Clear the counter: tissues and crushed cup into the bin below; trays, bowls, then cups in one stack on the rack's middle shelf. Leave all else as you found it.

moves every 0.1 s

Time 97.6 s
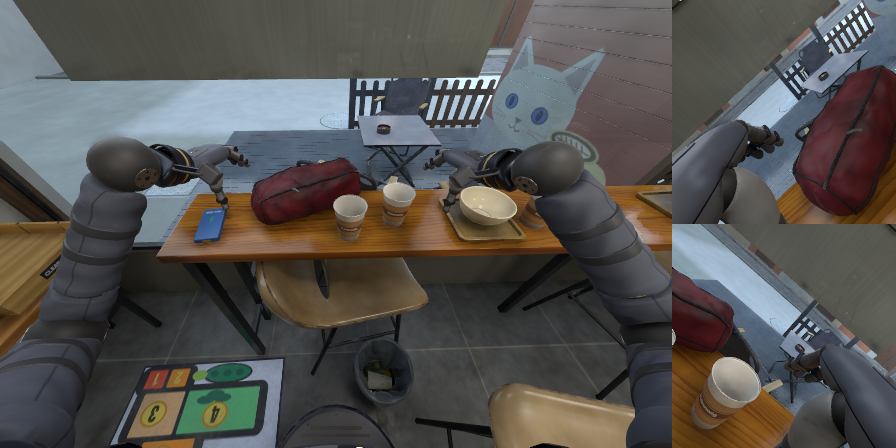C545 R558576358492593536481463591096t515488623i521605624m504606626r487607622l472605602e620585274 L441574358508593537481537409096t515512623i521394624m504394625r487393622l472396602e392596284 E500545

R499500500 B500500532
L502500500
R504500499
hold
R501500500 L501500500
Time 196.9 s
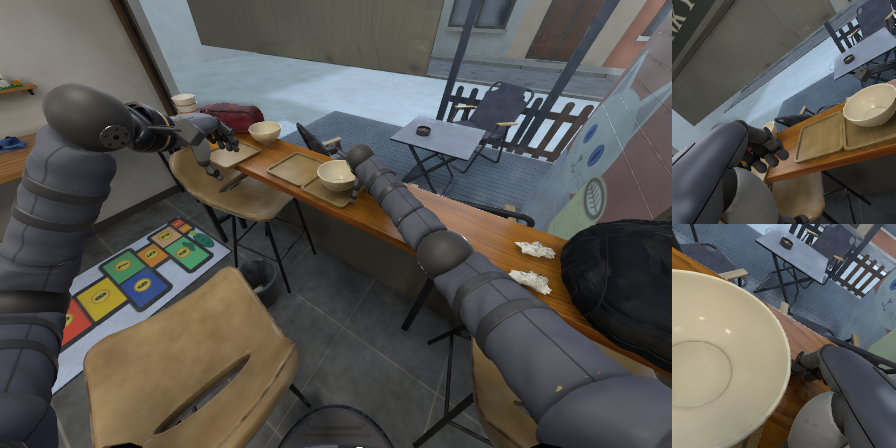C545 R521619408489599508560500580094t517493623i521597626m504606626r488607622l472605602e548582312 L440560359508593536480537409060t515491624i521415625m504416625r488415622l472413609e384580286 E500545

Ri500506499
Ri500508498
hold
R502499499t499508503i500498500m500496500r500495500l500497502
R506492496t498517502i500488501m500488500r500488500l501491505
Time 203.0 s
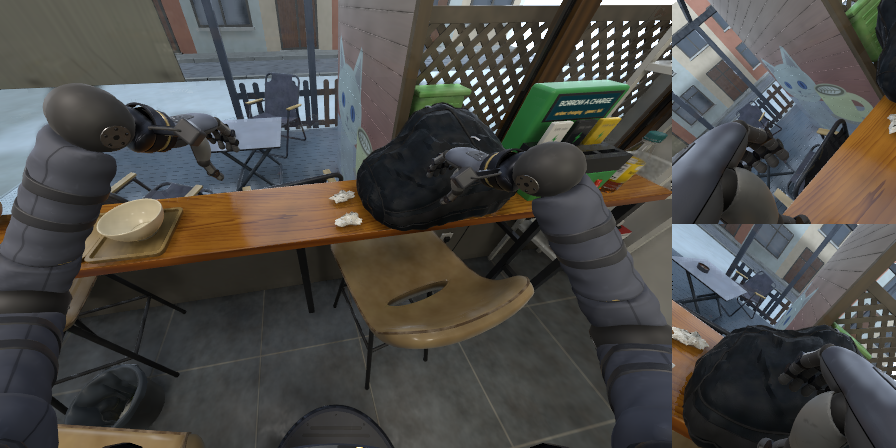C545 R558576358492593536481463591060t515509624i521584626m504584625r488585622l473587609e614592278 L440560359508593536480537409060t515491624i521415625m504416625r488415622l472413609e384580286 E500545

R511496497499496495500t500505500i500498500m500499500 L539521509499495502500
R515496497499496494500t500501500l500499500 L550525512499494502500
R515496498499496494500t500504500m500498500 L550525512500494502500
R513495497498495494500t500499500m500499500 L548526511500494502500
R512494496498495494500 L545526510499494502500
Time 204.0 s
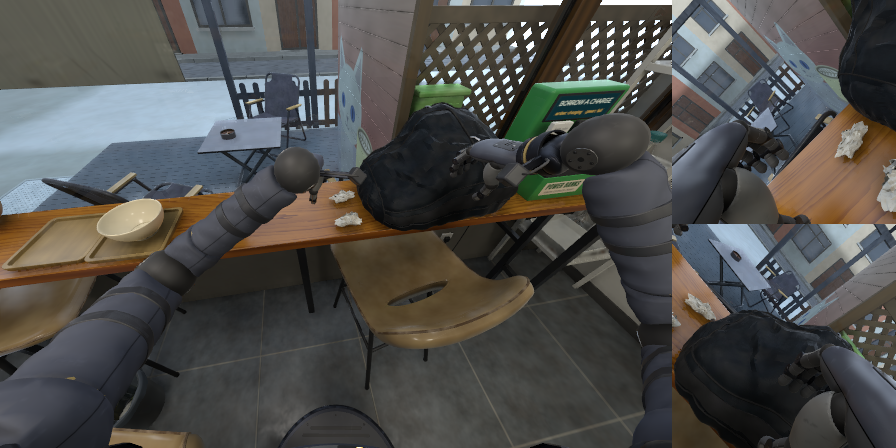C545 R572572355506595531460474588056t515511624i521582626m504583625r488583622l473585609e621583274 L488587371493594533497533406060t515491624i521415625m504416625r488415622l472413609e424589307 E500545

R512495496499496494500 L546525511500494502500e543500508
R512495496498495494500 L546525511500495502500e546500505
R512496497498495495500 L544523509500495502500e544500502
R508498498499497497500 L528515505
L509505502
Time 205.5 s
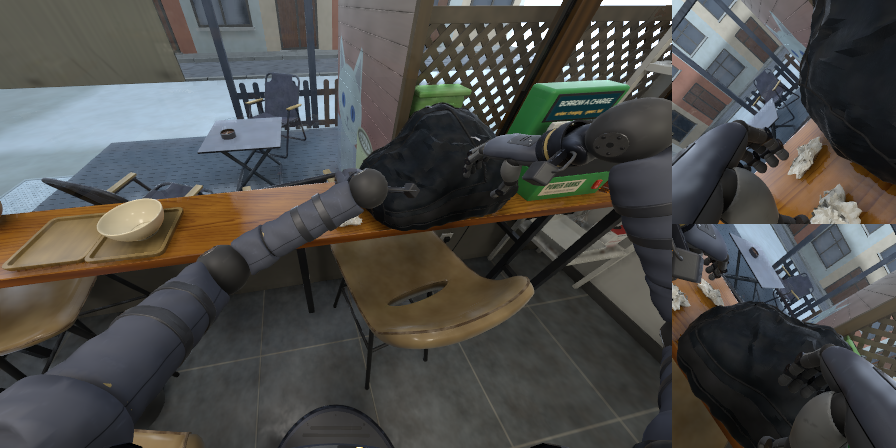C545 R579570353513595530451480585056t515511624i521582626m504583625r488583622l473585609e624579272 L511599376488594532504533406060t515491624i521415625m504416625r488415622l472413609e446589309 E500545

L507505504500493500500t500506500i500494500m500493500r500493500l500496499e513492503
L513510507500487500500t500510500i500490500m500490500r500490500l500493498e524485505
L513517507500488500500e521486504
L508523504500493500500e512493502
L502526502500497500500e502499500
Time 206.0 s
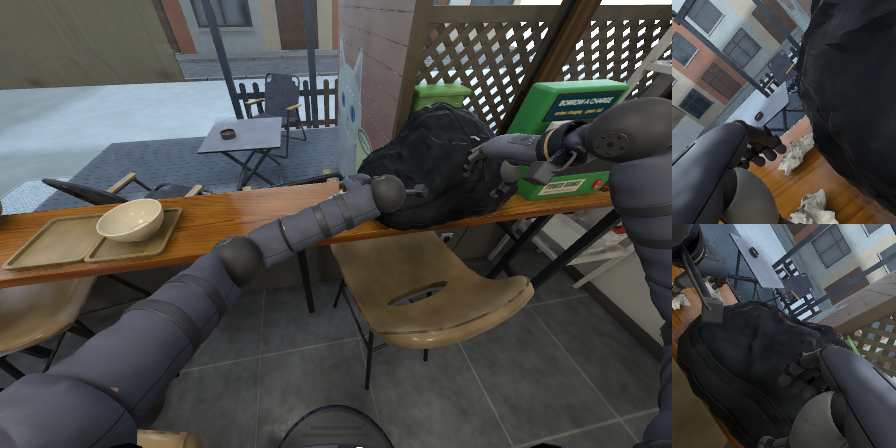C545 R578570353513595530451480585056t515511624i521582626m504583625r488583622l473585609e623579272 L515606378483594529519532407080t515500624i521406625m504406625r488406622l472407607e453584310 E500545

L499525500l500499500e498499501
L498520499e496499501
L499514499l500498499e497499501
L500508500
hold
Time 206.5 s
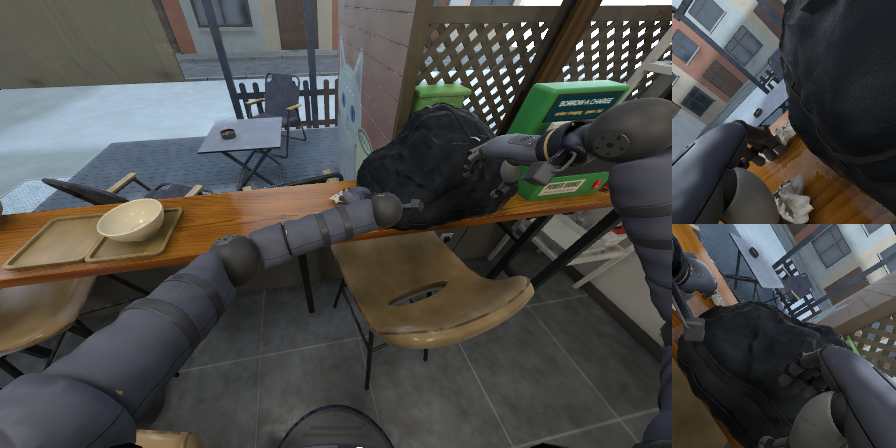C545 R578570353513595530451480585056t515511624i521582626m504583625r488583622l473585609e624579272 L515615378482594529519533407080t514501624i521406625m504406625r488406622l473407608e453584311 E500545

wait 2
Lt501500500
Lt501499500
hold
L499500500
hold
Lt501500500
hold
Lt500495500i500505500m500505500r500504500l499505501
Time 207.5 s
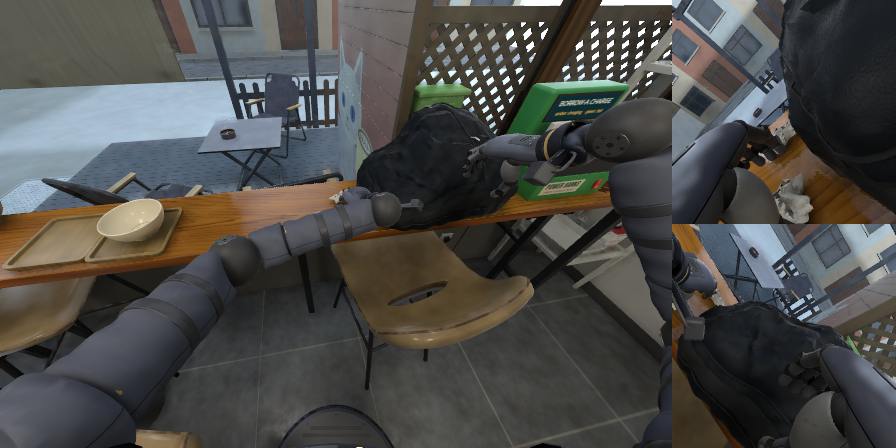C545 R579570353513595530451480585056t515511624i521582626m504583625r488583622l473585609e624579272 L515615378483594529519532407080t515500624i521406625m504406625r488406622l473407608e452584311 E500545

L500500499i500506500r500505500l499506501
L501501499t500495500i500506500m500506500r500505500l500505501e499495502
Lt500495500i500506500m500505500r500505500l500500499e498492503
Lt500495500i500506500m500505500r500505500l499498498
L500500500t500495500i500505500m500505500r500505500e498494502
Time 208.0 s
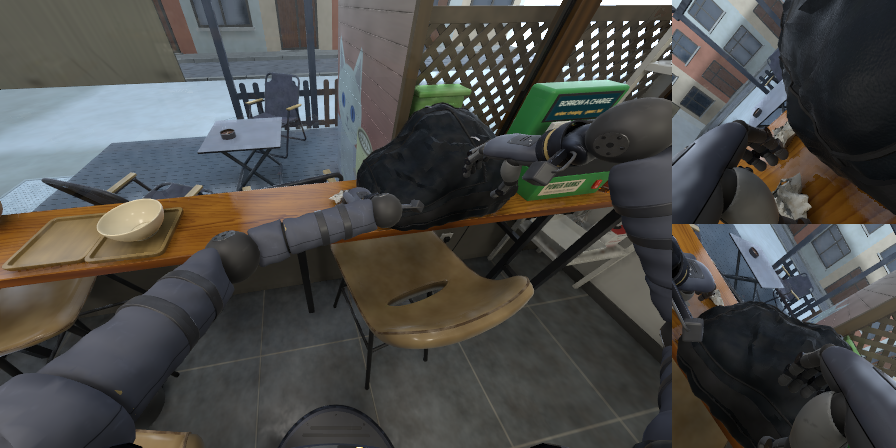C545 R578570353513595530451480585056t515511624i521582626m504583625r488583622l473585609e624579272 L515616378483594529519532407063t515493624i521416625m504414625r488414621l473416611e452582312 E500545

L500501500t500495500i500505500m500505500r500505500e498492503
L499501500t500495500i501505500m500505500r500505500l500503500e498493503
L499501500t500495500i501505500m500505500r500505500l500506500e498494502
L500501500t500496500i500505500m500504500r500505500e499494502
L500501500t500496500i500505500m500504500r500505500l500504500e499493502
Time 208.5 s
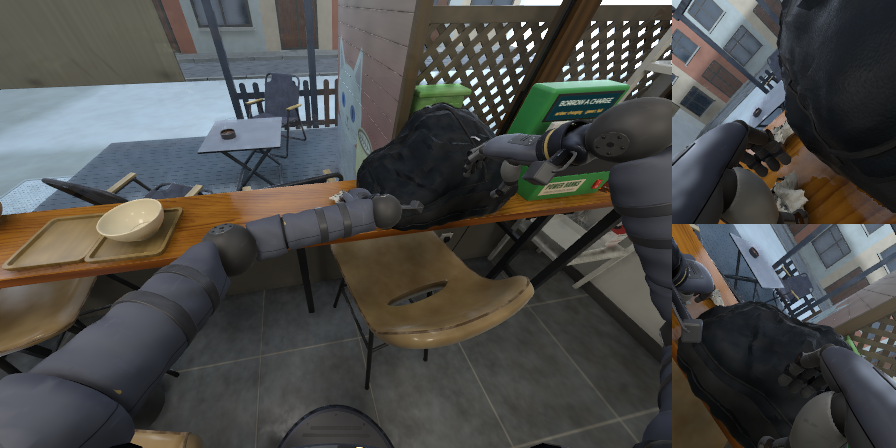C545 R578570353513595530451480585056t515511624i521582626m504583625r488583622l473585609e624579272 L515616378483594529519532407048t515485624i521423625m504422625r488421622l472421609e451578313 E500545

L500501500t500496500i500505500m500504500r500505500l500505500e499493502
L500501500t500496500i500504500m500504500r500505500l500505500e500493502
L500501500t500496500i500504500m500504500r500505500l500505500
L500501500t500496500i500504500m500504500r500505500l500505500
L500502500t500496500i500504500m500504500r500505500l500505500
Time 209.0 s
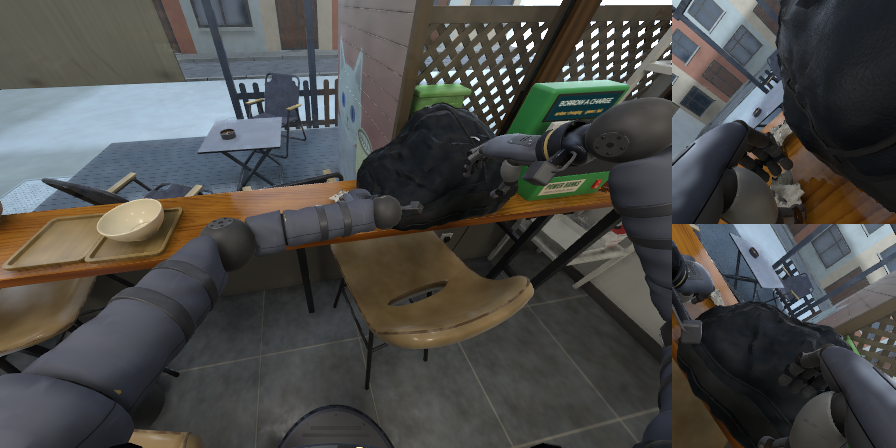C545 R578570353513595530451480585056t515511624i521582626m504583625r488583622l473585609e624579272 L515617378483594529519532407035t515480624i521430625m504428625r488429622l472428609e451576314 E500545

Lt500496500i500504500m500504500r500505500l500505500
L499502500t500496500i500504500m500504500r500505500l500505500
Lt500496500i500504500m500504500r500505500l500505500
L499502501t500495500i500504500m500505500r500505500l500505500
L499503501t500495500i500505500m500505500r500505500l500505500
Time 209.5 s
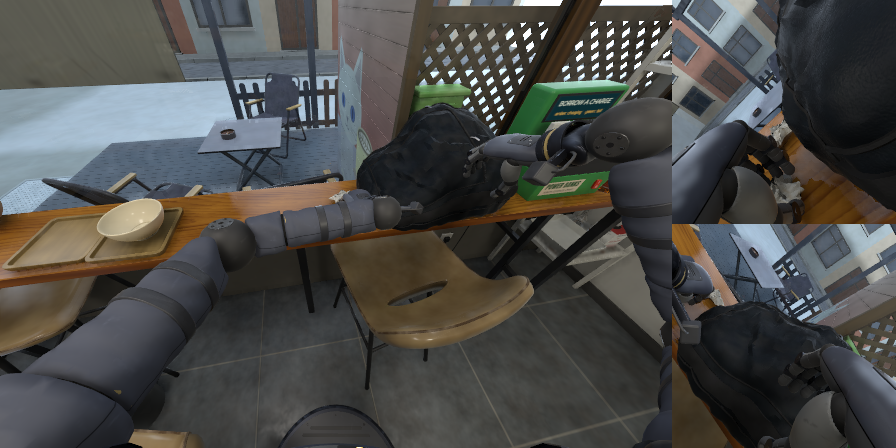C545 R578570353513595530451480585056t515511624i521582626m504583625r488583622l473585609e624579272 L515617378483594529519532407026t515475625i521437625m504433626r488437622l472436609e451576314 E500545

Lt500494500i500505500m500506500r500505500l500505500
L499504500t500493499i500505500m500506499r500506500l500505500
Lt500498499i500505500m500507499r500507499l500505500
L499505501i500505500m500508499r500507499l501505500
Li500505500r500508499l501505500
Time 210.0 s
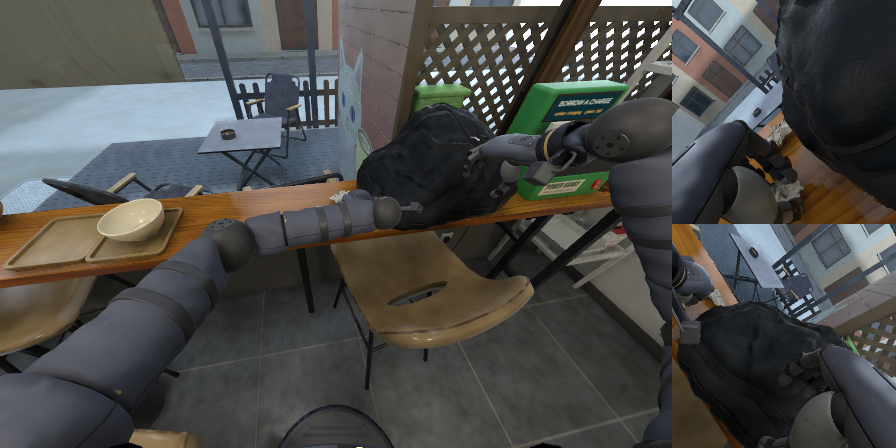C545 R579570353513595530451480585056t515511624i521582626m504583625r488583622l473585609e624579272 L515617378483594529519532407019t515475624i521445626m504437627r487442623l472444609e451576314 E500545

L500506501i500505500r500507499l500505500
Lt499498500i500506499m500502498r501508499l500505500
Li500506498r501503499
R500501501 Lt500495499i500503499m500504498r501504498l501500500
L499506500t501490499i499504499m500506499r501505498l500499500
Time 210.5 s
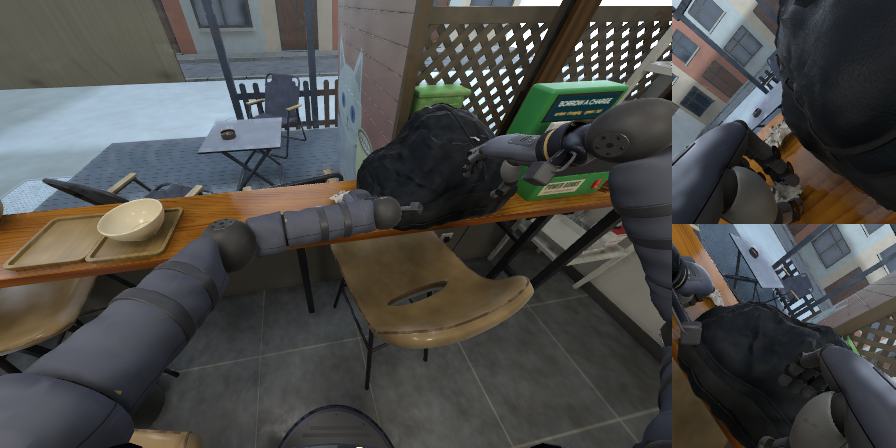C545 R578570353513595530451480585056t515511624i521582626m504583625r488583622l473585609e624579272 L515617378483594529519532407015t515475624i522450625m504439626r487446623l473450609e452576314 E500545

Li499503499r501504498
L499505501500500500500i499505498l500501500
Lt500490498i500505498m501507498l500502500
Lt499491498i500501499m501507498r500502499
R497498503 L499502501
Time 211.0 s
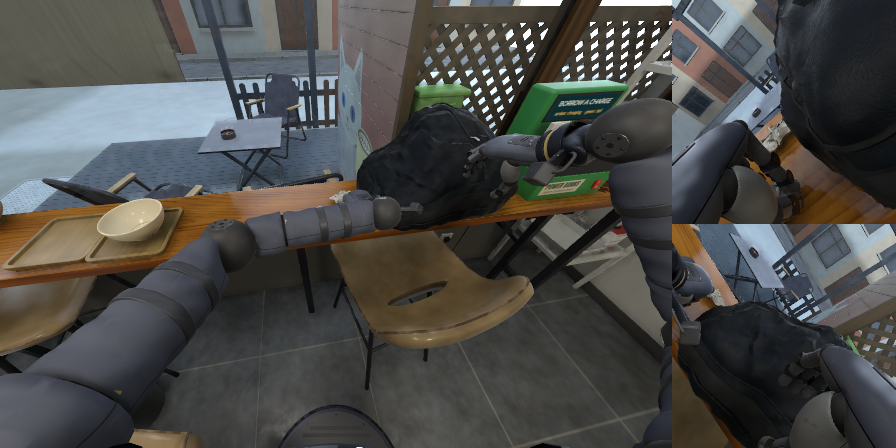C545 R578570353513595530451480585056t515511624i521582626m504583625r488583622l473585609e624579272 L515618378483594529519532407005t517470624i520458622m504442626r487448622l472451609e451577314 E500545

R485487511 L499492501t499492498i500498501
R472476520 L498480501m500506498
R464471525 L496472500t499492498
R461475526 L491471498t499494499
R460482526 L484472495500503499500t498496499
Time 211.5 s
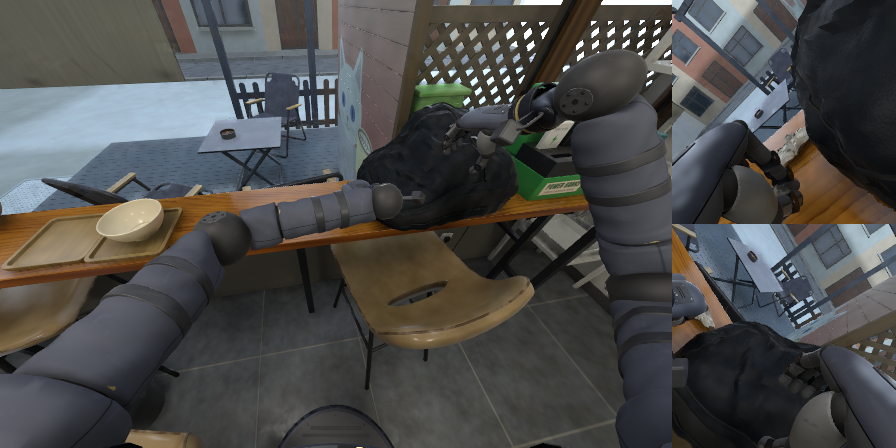C545 R565559363513595530451480585056t515511624i521582626m504583625r488583622l473585609e612574290 L513608378483594529519532407003t517468624i520456624m504444626r487448622l472451609e449572315 E500545

R459489527 L477474493501505499500e467487504
R457495529501501500500 L469476491501506499500t498495499m500504499
R456498530 L463477490500506499500
R456500530 L460477490500507498500
R456500530 L460477490501507498500m500504498
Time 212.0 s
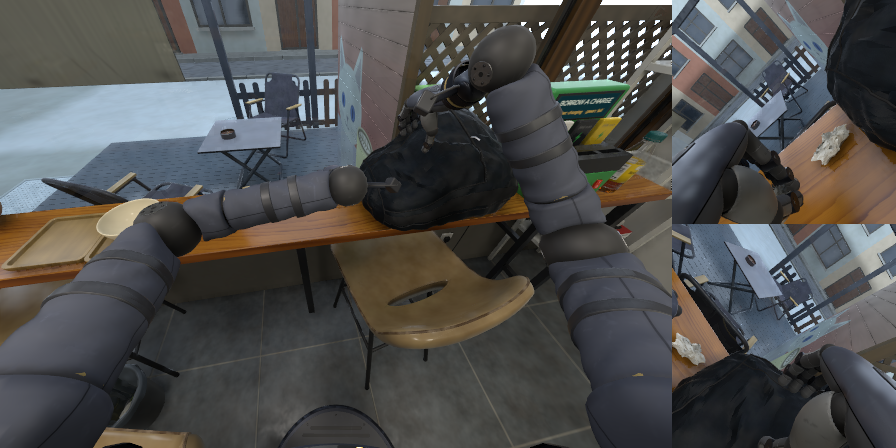C545 R542556378514595530452480585056t515511624i521582626m504583625r488583622l473585609e593568306 L497594373489594532510533406003t517468624i520456624m504445626r487448622l472451609e426567314 E500545

R457501529 L460477489501507499500e452490488
R458502529 L460477489500507499500e453487485
R461508527 L460476489500507498500
R465516524 L460477489500507498500
R471528520 L460478489501506498500
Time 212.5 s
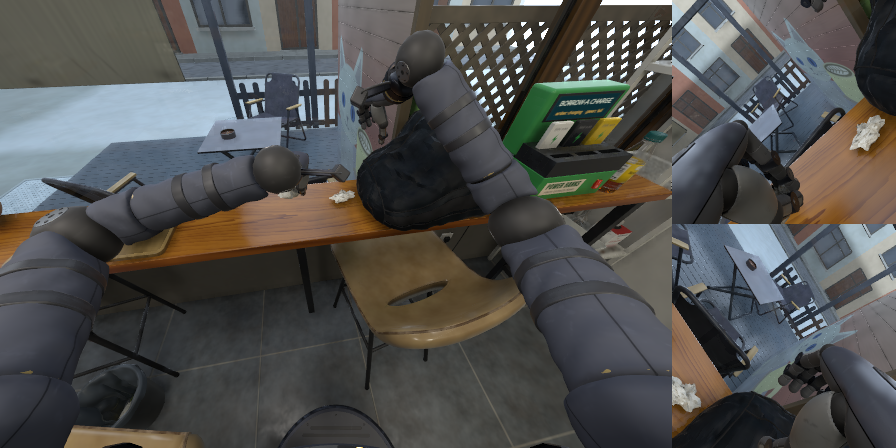C545 R520559393514594530452480585056t515511624i521582626m504583625r488583622l473585609e574564314 L476582368496594535498535406003t517468624i520456624m504445626r487449621l472451609e401563305 E500545

R477537517 L461477489501506499500
R482544514 L461477489500507499500
R484547512 L461476490500507498500e460488465
R485549511500500500500 L460477490501507498500
R483549511 L460477489501507498500
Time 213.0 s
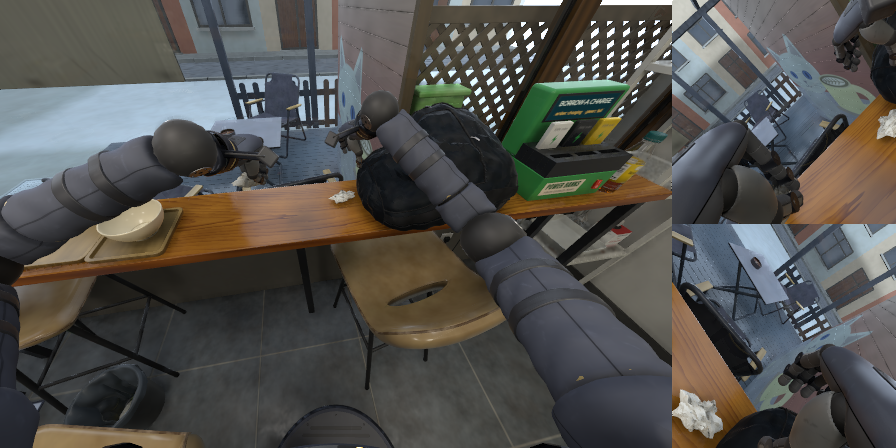C545 R509582401514595530452480585056t515511624i521582626m504583625r488583622l473585609e566574314 L454570362503593536488537408003t517468624i520456624m504445626r487449621l472451609e380558288 E500545

R483549511 L460477489500507498500
R485546510 L463478490500506499500
R492529506 L477486494501504499500
R498510502 L492495498
R501500501
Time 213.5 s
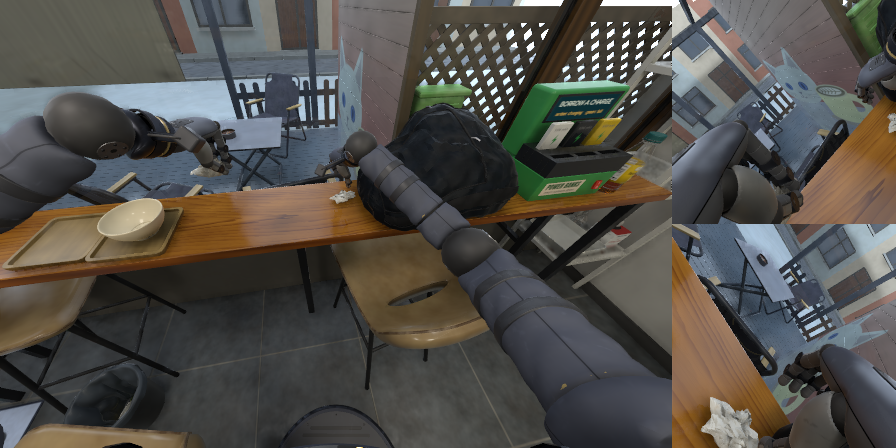C545 R504600405514594530451480585056t515511624i521582626m504583625r488583622l473585609e560581312 L440561358508592537480538410003t517468624i520456624m504445626r487449621l472451609e370555274 E500545

hold
hold
hold
R499499499
R499498499
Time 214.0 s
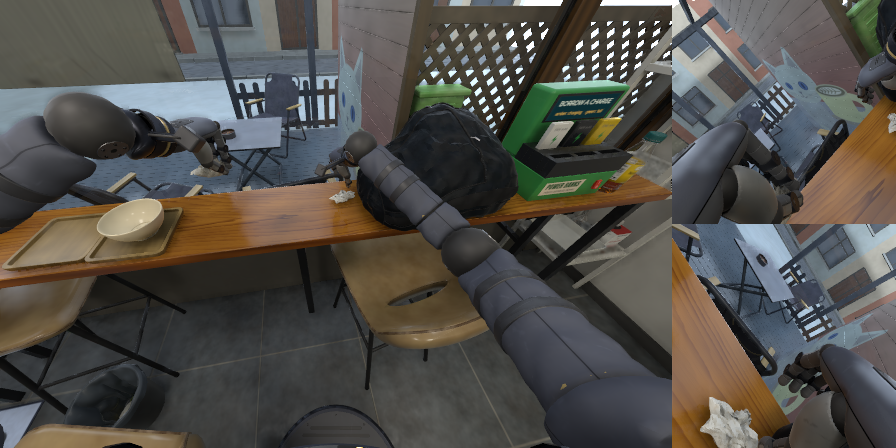C545 R503600405514594530451480585056t515511624i521582626m504583625r488583622l473585609e560581312 L440561358508593537480538410003t517468624i520456624m504445626r487449621l472451609e370555274 E500545

L501500500
hold
hold
hold
R499516498t500499500i500501500m500501500r500501500l500501500
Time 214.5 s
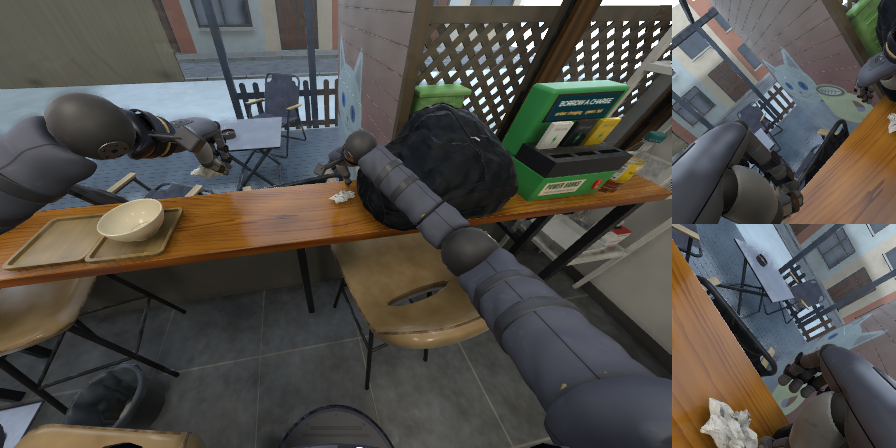C545 R503600405514594530451480585056t515511624i521582626m504583625r488583622l473585609e560581312 L440561358508593537480538410003t517468624i520456624m504445626r487449621l472451609e370555274 E500545

R499531497
R500536496
R500530497e504513494
R500524498
R501517499
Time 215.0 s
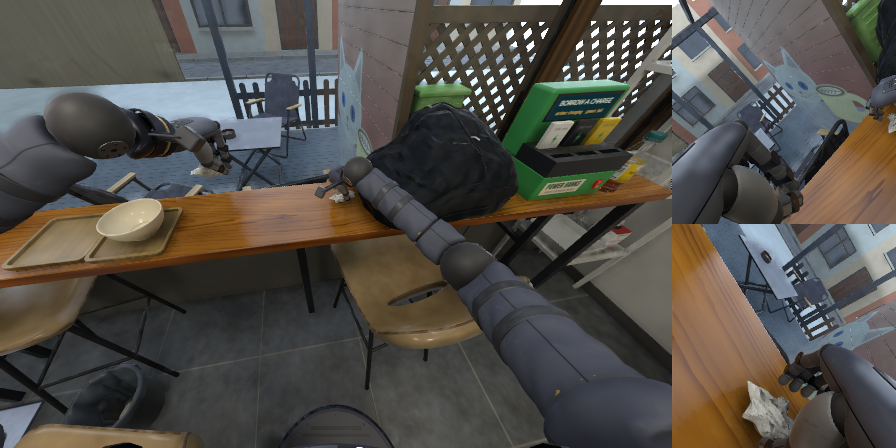C545 R503616404514594530451480585058t515511624i521583626m504583625r488584622l472586609e561588309 L440561358508593537480538410003t517468624i520456624m504445626r487449621l472451609e370555274 E500545

R500509499
R500502500
hold
hold
R500501500500499501500t501505500i500495500m500495500r500495500l500494500
R501501501
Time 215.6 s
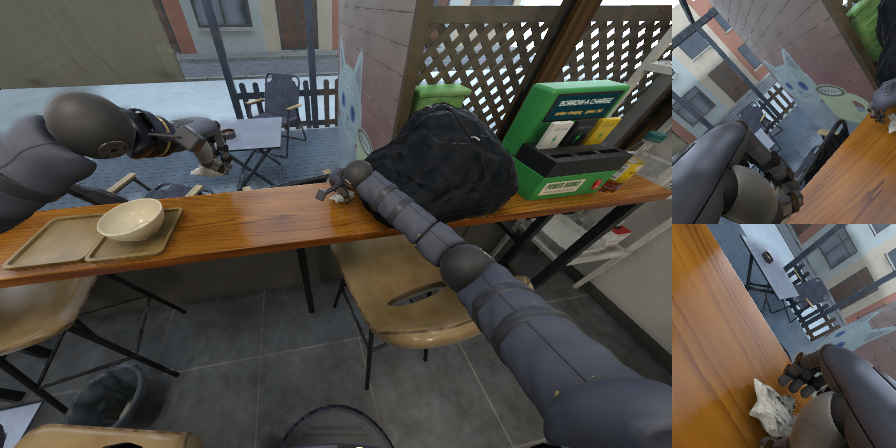C545 R503617404513595530451480585054t514512624i521581626m504581625r488582622l473582609e561589309 L440561358508593537480538410003t517468624i520456624m504445626r487449621l472451609e370555274 E500545

R501501501t501505500i500495500m500495500r500495500l500495500
Rt501504500i500495500m500495500r500495500l500495500
Rt500504500i500494500m500495500r500495500l500495500
R500502500t500504500i500494500m500495500r500495500l500495500
Rt500504500i500494500m500495500r500495500l500495500
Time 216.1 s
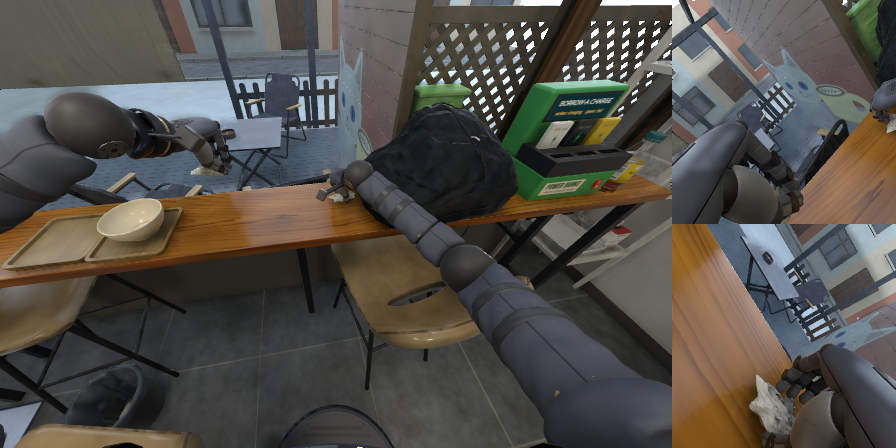C545 R503617404513595530451480585040t514517624i521572626m504573625r488574622l473575609e561589309 L440561358508593537480538410003t517468624i520456624m504445626r487449621l472451609e370555274 E500545

Rt501504500i500494500m500495500r500495500l500495500
R500502501t501505500i500494500m500495500r500495500l500495500
Rt501505500i500494500m500494500r500495500l500495500
R500503501t501505500i500493500m500494500r500495500l500495500
Rt501506500i500492499m500494499r500495500l500495500
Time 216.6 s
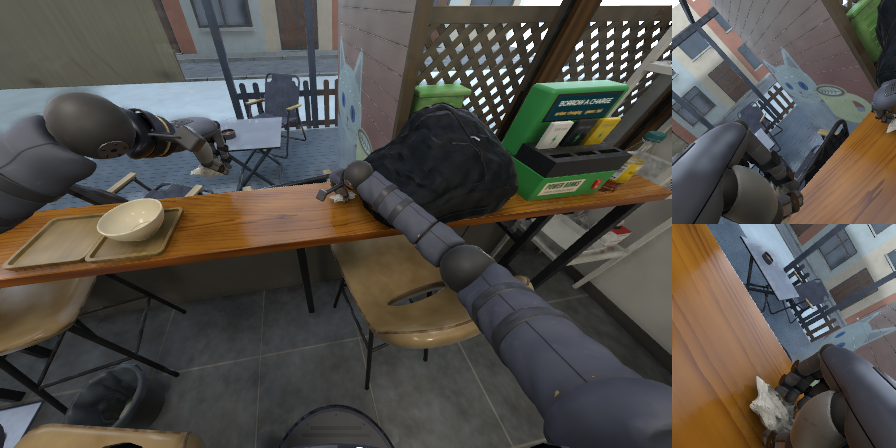C545 R503618404513595530451480585032t514519625i521565626m504567626r488566622l472566609e561589309 L440561358508593537480538410003t517468624i520456624m504445626r487449621l472451609e370555274 E500545

Rt501507500i500491499m500493499r500495500l500495500
R501504500t501503500i500492499m500493499r500495500l500495500
Ri500492499m500493499r500495500l500495500
R501505501i500497499m500493499r500495500l500495500
R501505501500500500500m500493499r500495500l500495500
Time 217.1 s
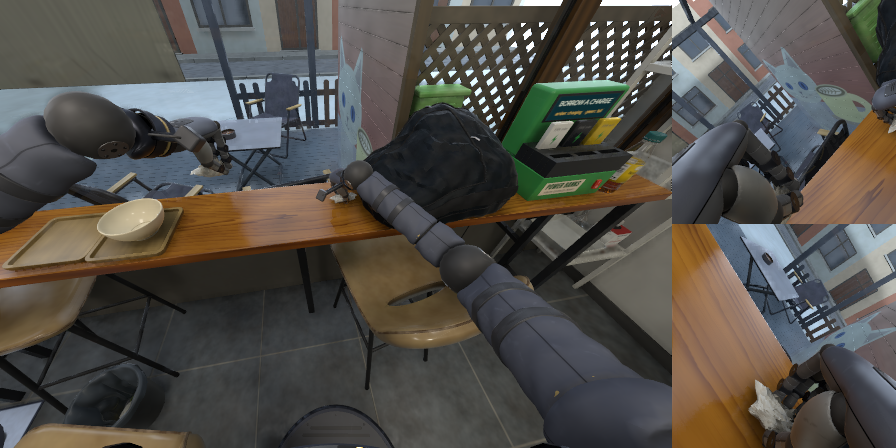C545 R502618404513595530451480585027t513518625i521560626m504562626r488558622l472558609e561589309 L440561358508593537480538410003t517468624i520456624m504445626r487449621l472451609e370555274 E500545

Ri500498499m500493499r500495500l500495500
R502506500t502509499i500495499m500497498r500495500
Rt502514498i500492498m500496498
Rl500499500
Ri499493498
R501503501r500499500l500499500
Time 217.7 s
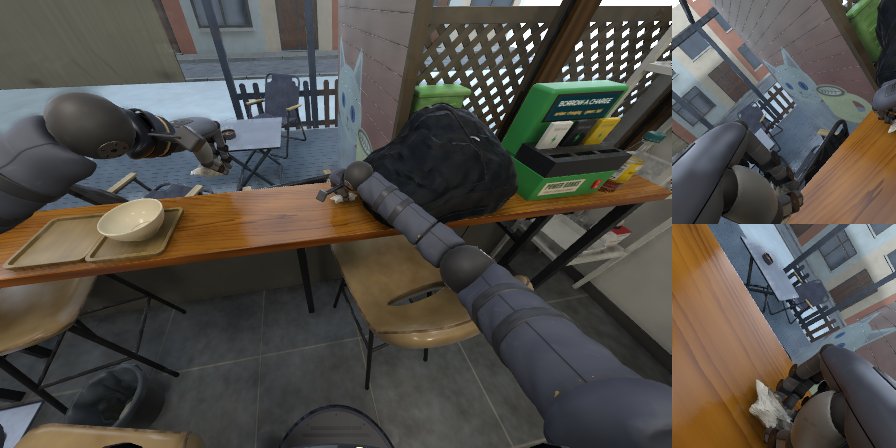C545 R503618404513595530451480585023t513521625i521557626m503561626r488552622l472554609e561589309 L440561358508592537480538410003t517468624i520456624m504445626r487449621l472451609e370555274 E500545

R501491501m501495498
R501478501t502511498i500494498l500499500
R502467499r500499500
R503464495t501508499i500495499m500496499
R506460491501501501500
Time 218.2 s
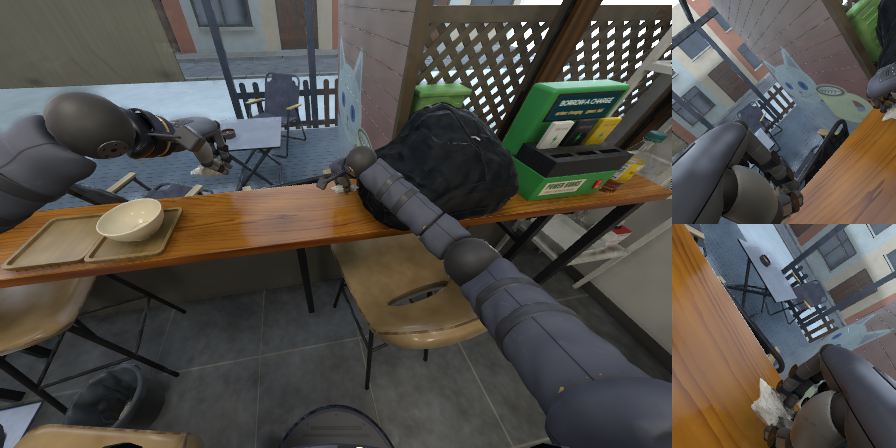C545 R504606403513595530451480585020t514523624i521557626m504560626r488551622l472553609e562585310 L440561358508593537480538410003t517468624i520456624m504445626r487449621l472451609e370555274 E500545

R510457488501502503500r500499500l500499500
R513456486501502503500t501509499i499494499m500495499l500498500
R514455484500502503500r500498500e517485503
R516456482500502503500t501510498i500493498m500495498
R517458480501502503500t501511498i500492498m500494498r500498500l500498500
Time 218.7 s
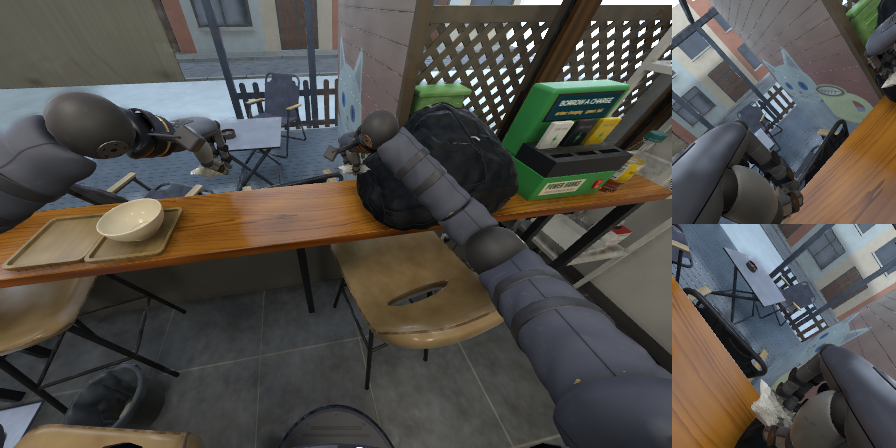C545 R510583395509595531455476586019t514523625i521556627m504558626r488549622l472551609e571579311 L440561358508593537480538410003t517468624i520456624m504445626r487449621l472451609e370555274 E500545

R519467476501503503500t501512498
R523475473501504504500t501513498
R528486468500505506500i499492497m500494498r500499500
R532493464501505507500t501514498
R534499462501505506500i499492497
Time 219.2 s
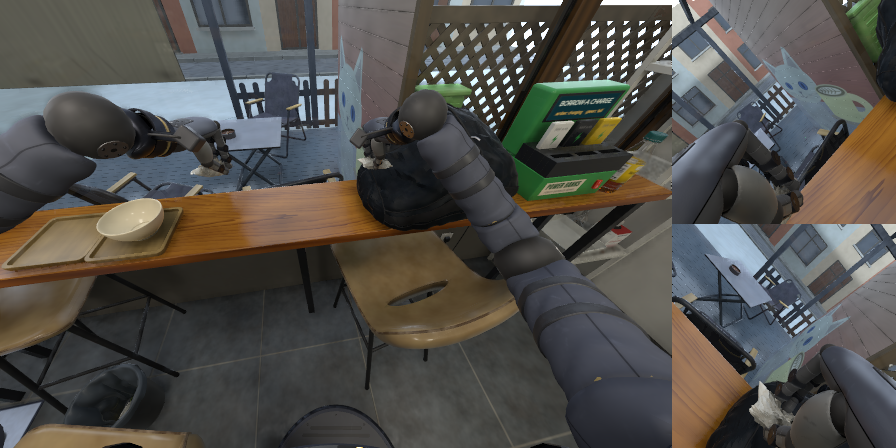C545 R523571380502594534464469588016t514524625i521554626m503557627r488547622l472549609e585581306 L440561358508593537480538410003t517468624i520456624m504445626r487449621l472451609e370555274 E500545

R534501461501506506500m501494498
R533501460501506507500t501514497i499491498
R533501460501505507500
R534501461501505506500m500494497
R532501463501505506500
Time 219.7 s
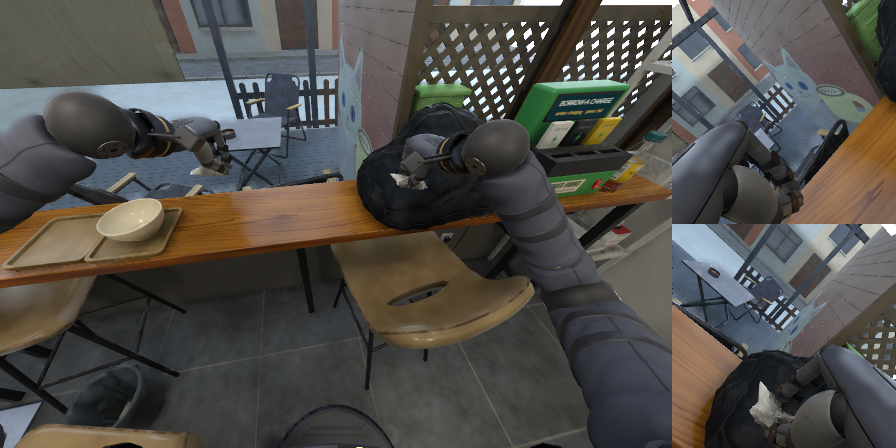C545 R541571359494593537477463590015t514525625i521553626m504556627r488547622l472549609e602589292 L440561358508593537480538410003t517468624i520456624m504445626r487449621l472451609e370555274 E500545

R520501477t502514497m500494498
R507502492499501501500
Rt501513497
Rt501511498i500493498
R499500500
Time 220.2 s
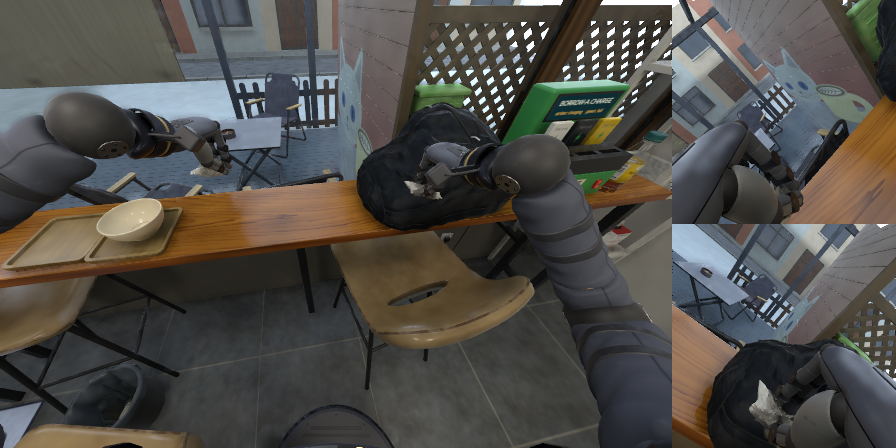C545 R546571353492593537481462591014t514525625i521553627m504555627r488547622l472549609e608591286 L440561358508593537480538410003t517468624i520456624m504445626r487449621l472451609e370555274 E500545

hold
Rt501512498i499493498
hold
hold
B498500501
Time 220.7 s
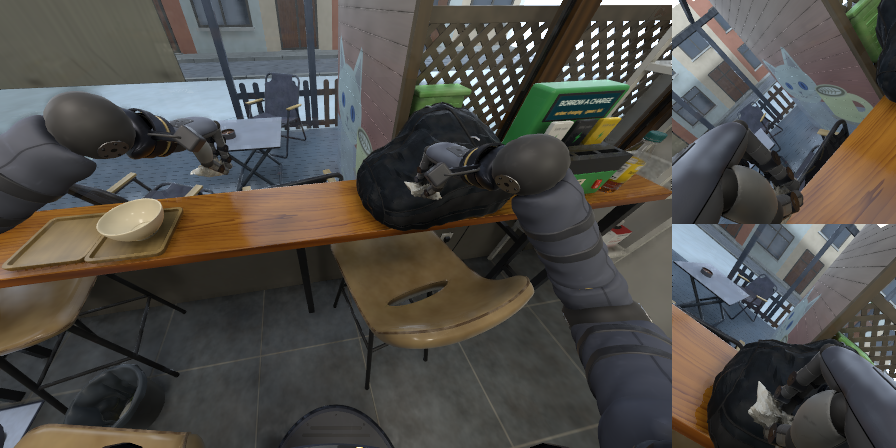C545 R546571353492593537481462591014t514525626i522552626m504555627r488547622l472549609e607591287 L440561358508593537480538410003t517468624i520456624m504445626r487449621l472451609e370555274 E500545

Ri499493498 B494500505
B487500512
B479500518
R499498497 B471499524
R498498497 L498498496 B464499530
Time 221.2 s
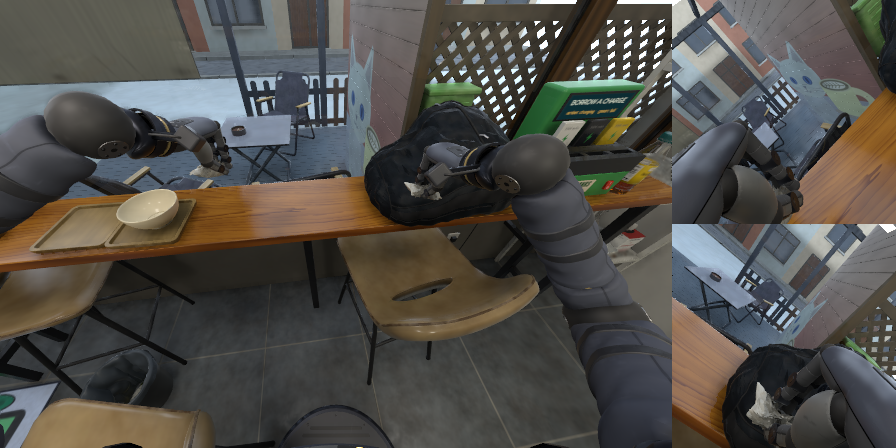C545 R546571353492593537481463591014t513524626i521551626m504554627r488547622l472549609e607590286 L440561358508593537480538409003t517468624i520456624m504445626r487449621l472451609e370555273 E500545

Rm500495498 B458499535
B452498539
B447498544
R500499498m501495498 L500499497 B442497547
L500499497 B438497550
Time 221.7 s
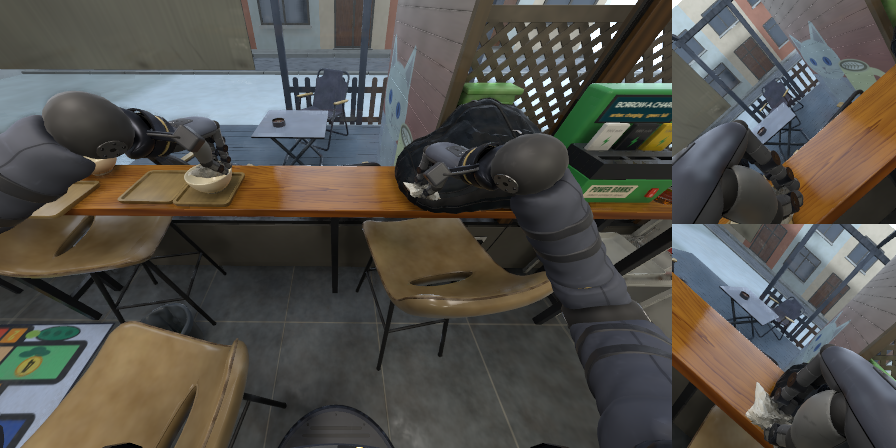C545 R545571353492593537481463591013t513524626i521551626m503554627r488547622l472549609e607590286 L440561358508593537480538410003t517468624i520456624m504445626r487449621l472451609e370555273 E500545

B434497554
B432496555
B429496559
B428496559
B427496558
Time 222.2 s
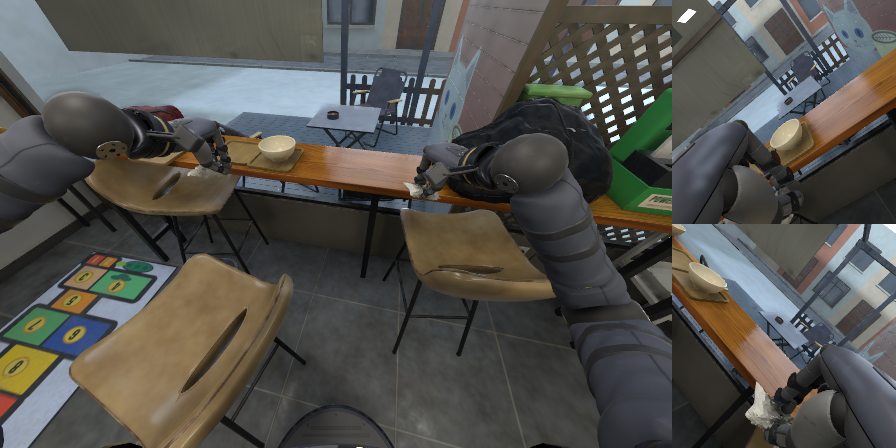C545 R545571353492593537481463591013t513524626i521551626m504554627r488547622l472549609e607590287 L440561358508593537480538410003t517468624i520456624m504445626r487449621l472451609e370555273 E500545

L501499499 B427496559
R501500500 B428496559
B430496558
B432496556
B434496552
